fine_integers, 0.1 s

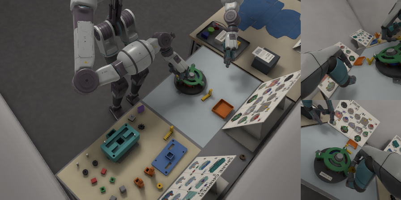R 495 4 931, 2 1 -100, 99 15 2, 10, tips 24 36 133, 26 77 135, 9 56 78. L 618 261 968, 34 -32 -88, -65 59 -47, 18, tips 22 -31 153, 23 -85 155, 9 -54 92. Base. Camera 1150 -829 2249, -40 38 -83, 66 75 3
49539,353,93082,20447,23705,302,1027,2417,3578,13291,2627,7735,13514,870,5555,7842,61763,26118,96777,-11595,26301,-6602,1842,2160,-3081,15278,2251,-8538,15487,880,-5387,9224,0,0,0

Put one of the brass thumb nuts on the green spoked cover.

49691,450,92930,20449,23713,293,0,2511,4154,13061,2733,7122,13281,870,5516,7912,61767,26121,96755,-11596,26302,-6600,1865,2172,-3060,15281,2276,-8592,15494,875,-5340,9217,13,6,1
